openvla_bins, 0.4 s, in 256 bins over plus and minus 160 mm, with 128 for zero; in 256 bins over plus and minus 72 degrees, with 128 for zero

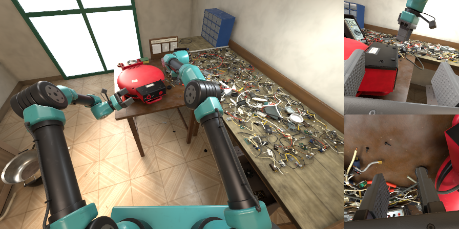R 37 -223 984, -7 53 84, -99 3 -10, 40. L -270 -118 873, 83 -54 13, 51 64 -57, 94. Camera 739, 0 -66 -75

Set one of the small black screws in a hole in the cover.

153 171 175 122 102 82 109 128 128 128 128 128 128 254
